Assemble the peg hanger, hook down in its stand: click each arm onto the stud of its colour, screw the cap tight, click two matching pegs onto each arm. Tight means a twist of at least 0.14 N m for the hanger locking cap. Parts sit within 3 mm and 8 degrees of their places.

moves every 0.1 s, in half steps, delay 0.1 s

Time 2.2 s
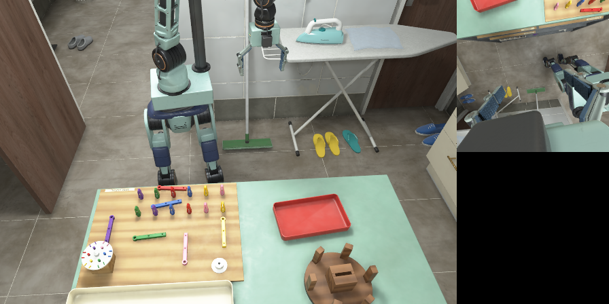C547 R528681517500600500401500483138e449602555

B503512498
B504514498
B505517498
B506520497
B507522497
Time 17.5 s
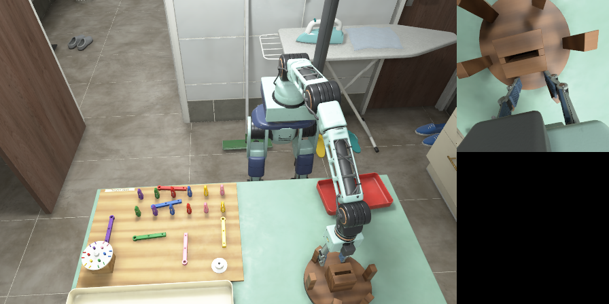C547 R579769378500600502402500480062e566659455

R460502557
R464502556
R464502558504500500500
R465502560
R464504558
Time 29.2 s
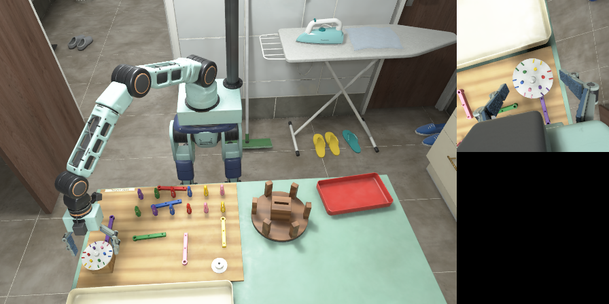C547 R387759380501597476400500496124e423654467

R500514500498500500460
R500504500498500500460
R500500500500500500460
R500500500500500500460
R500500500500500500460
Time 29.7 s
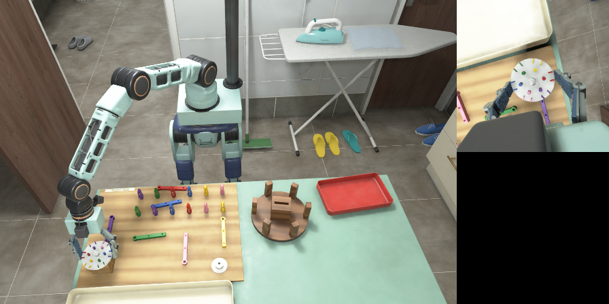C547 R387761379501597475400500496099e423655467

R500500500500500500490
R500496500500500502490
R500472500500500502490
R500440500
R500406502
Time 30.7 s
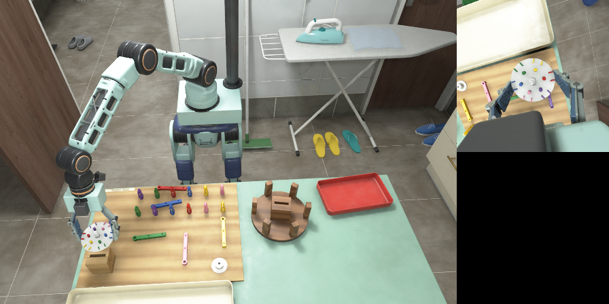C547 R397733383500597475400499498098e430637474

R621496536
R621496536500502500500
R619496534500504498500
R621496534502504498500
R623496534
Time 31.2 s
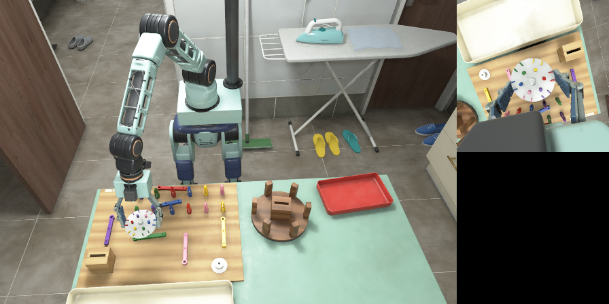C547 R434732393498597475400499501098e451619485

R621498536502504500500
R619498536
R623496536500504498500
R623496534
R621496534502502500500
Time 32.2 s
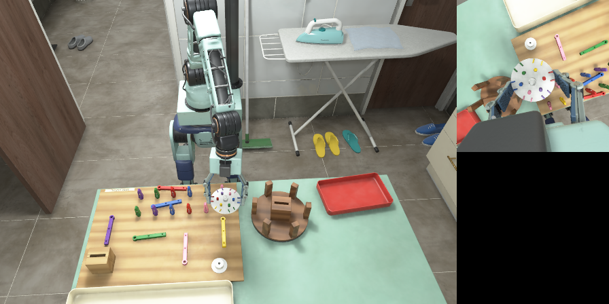C547 R497730412497597475400499508098e478611497

R621498536500504500500
R623500536
R621500534502502498500
R621504534500504498500
R615514533500504498500
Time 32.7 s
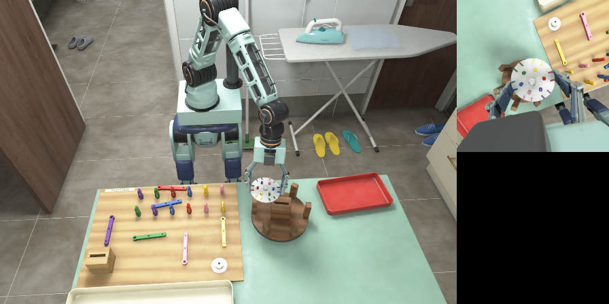C547 R530730422496597476401498511098e491612499

R579530523
R540542511
R512530503
hold
hold
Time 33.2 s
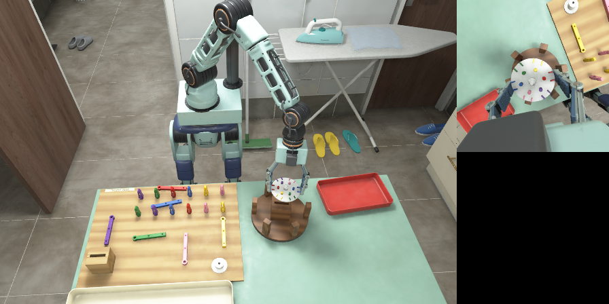C547 R545737426496597476401499513098e502617497

hold
R500500500
R498508502
R492520503500502500500
R492526503
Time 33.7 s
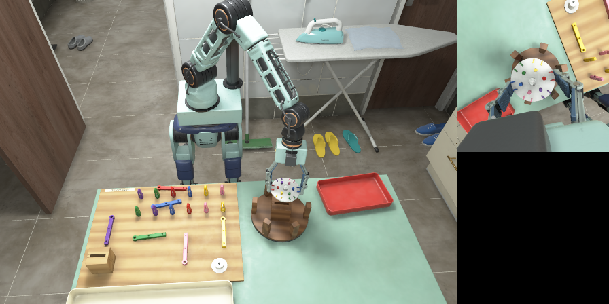C547 R544738426496597476401499513098e501617497

R496522500e503508490
R498524502e505510487
R500534500e512514484
R502544500e518518484
R500548502e520520484
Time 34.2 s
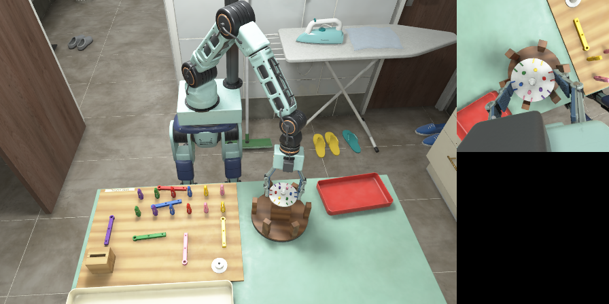C547 R543748426496597476401499514098e504621493

R498540502e516518486
R498530500e513514488
R500522500e509510491
R502516500
R500510500
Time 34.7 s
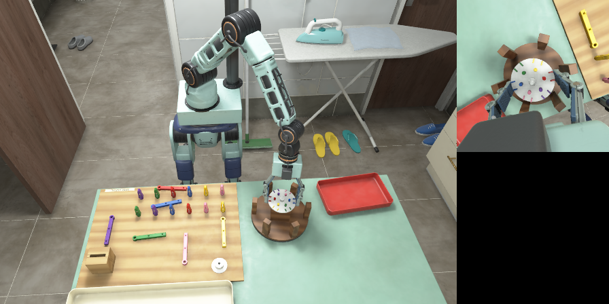C547 R543756426496597476401499514098e508624490

hold
R500500500
hold
hold
R500508500
R500514500500500500526
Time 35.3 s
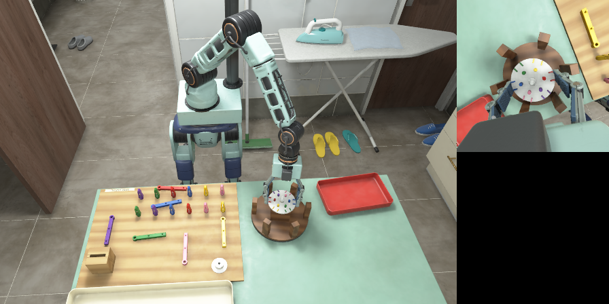C547 R543757426496597476401499514098e508625490

R500510500
hold
hold
hold
hold
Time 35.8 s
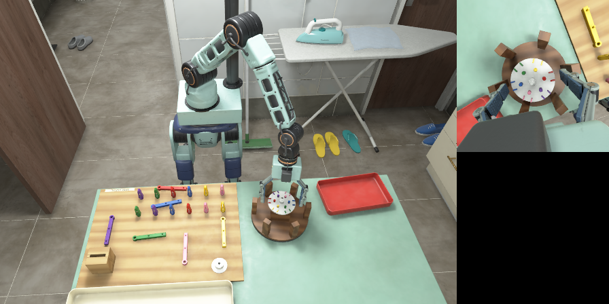C547 R543758426496597476401499514124e509625489

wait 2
R500478500
R500450500
R500424500
R494412497500500502460
R463428490506498501460
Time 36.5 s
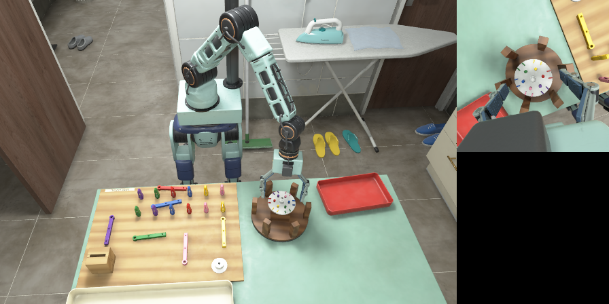C547 R543746426496597475401499513124e503619494

R431454482510494501460
R411486476512492501460
R404506475514490500460
R404524475514490500460
R406532475514492498460
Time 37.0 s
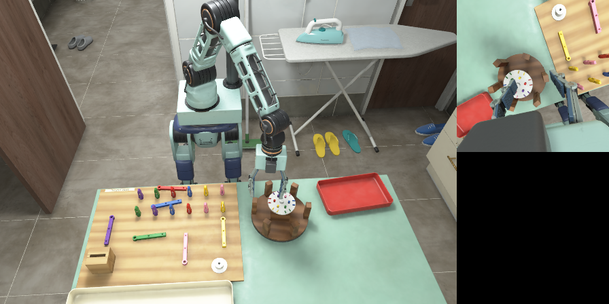C547 R525738422497599483400498507078e491615492

R408538474512492499465
R411542476512492499500
R413544478512492499500
R415546478510492499500
R436550483508494499500
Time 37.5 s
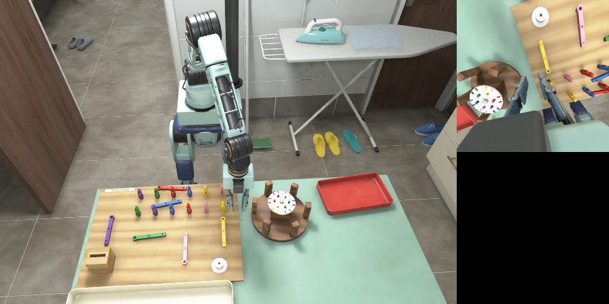C547 R498750415500600497400499498028e476622478

R456556489506496501500
R479560494
R494562497
R500554500
R500542502
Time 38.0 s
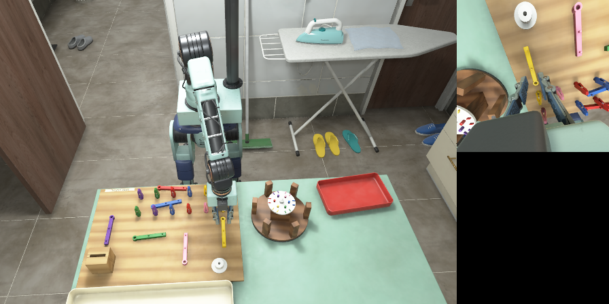C547 R490766412499600501400499496028e475632468

R500522500
hold
R500500500
hold
R500502500
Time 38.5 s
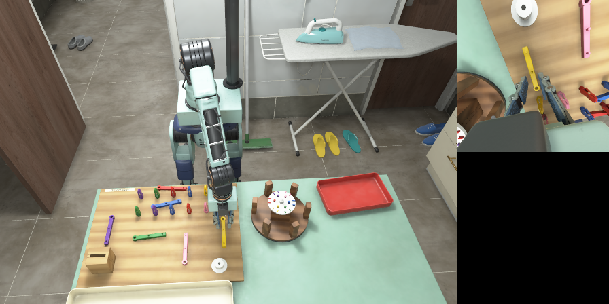C547 R490770412499600500400499496028e475633467

R500518498500500498500
R498532498500500498472
R498524498500500498500
R498508498
R500500500
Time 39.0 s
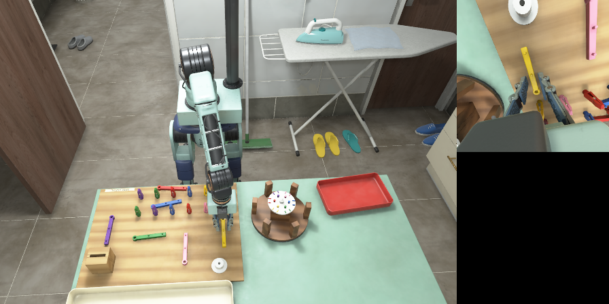C547 R490775412500600500400500496028e475636465

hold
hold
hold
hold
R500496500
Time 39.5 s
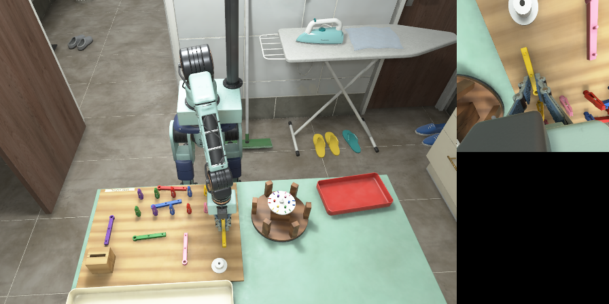C547 R490775412501600500400501496013e475636465

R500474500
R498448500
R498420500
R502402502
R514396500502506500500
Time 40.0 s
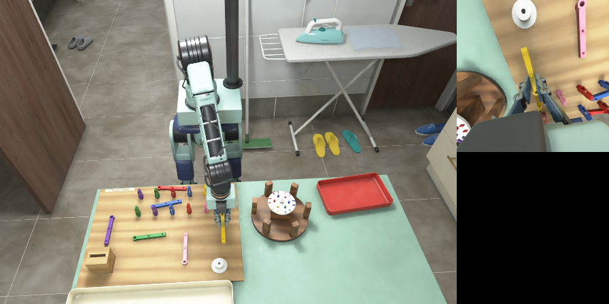C547 R490762412501600499400501496013e473626473

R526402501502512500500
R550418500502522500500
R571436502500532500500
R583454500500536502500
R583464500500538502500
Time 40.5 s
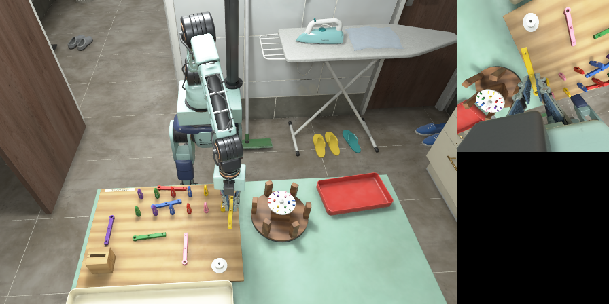C547 R502739413501600500401501515014e480619482

R583472500502538500500
R583478502500538498500e532508502
R581486503500538498500
R579496501500536498500
R566516500500530500500
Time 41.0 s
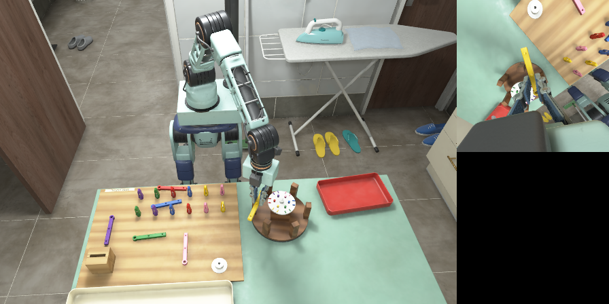C547 R524733413500600500413500549013e491622482

R550536500500522500500
R526546501
R508546499498504498500
R500530500
hold
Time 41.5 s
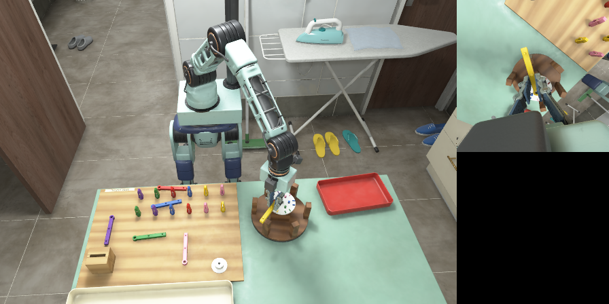C547 R533742413500600500421500561013e496627479

hold
hold
R500518500498498502500
R500536500496498502500
R500536502
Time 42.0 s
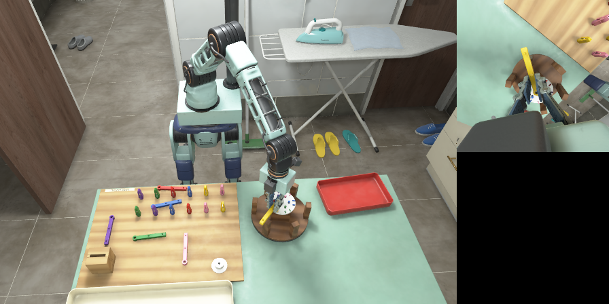C547 R533744413500600499421500561013e497628479

R500522502
R500518500
R502520500
R500522500
R500524500
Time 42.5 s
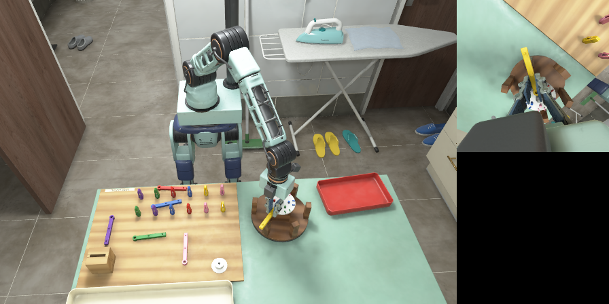C547 R534752413499600498420501560013e499630477

R500532500
R500538500
R500538500
R500534500
R500516500
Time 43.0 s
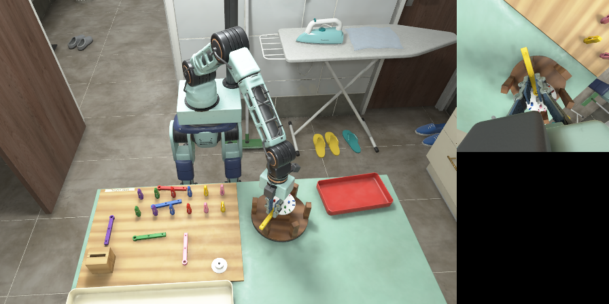C547 R534752413500600497420501560013e499631476

R500496500
R500492500
R500492500
hold
hold
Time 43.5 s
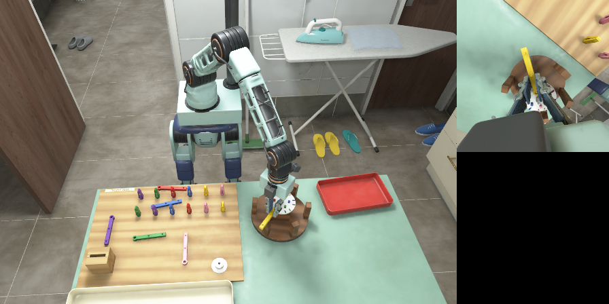C547 R534751413499600498420501560013e499630477

R500504500500498500500
R502508500500498500513
hold
hold
hold
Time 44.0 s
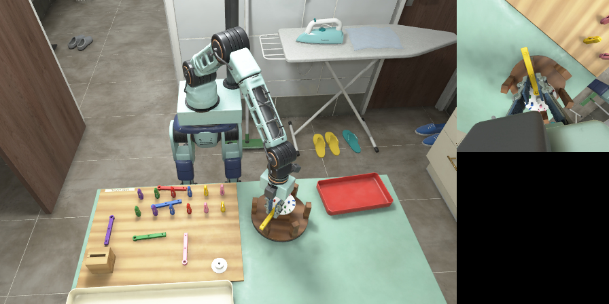C547 R534752413499600498420501560026e499630477

R500496500
R500472500
R496444500500498500500
R470432501500496500500
R440438501500492500503
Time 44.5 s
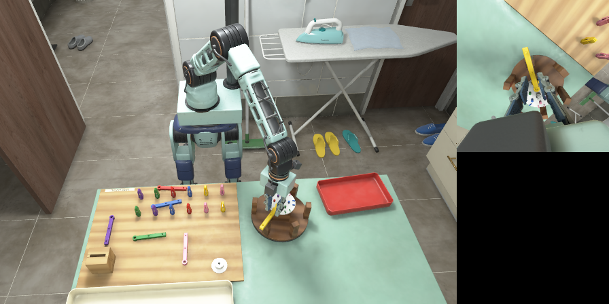C547 R533744413499600498419501559026e496626481

R405470501502488500500
R383500502502486502500
R373514501502484502500
R371514503502484500500
R371514503502484500500
